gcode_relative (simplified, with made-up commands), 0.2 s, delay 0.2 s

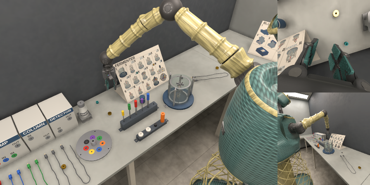R 853 -419 159, -1 0 -100, 99 16 -1, 42. Base. Camera 440 625 1112, 15 -72 -68, -98 -18 -3

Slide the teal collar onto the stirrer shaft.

G91 G1 X38.6 Y5.6 Z-25.5 A0.0 B0.0 C4.7 S41.8
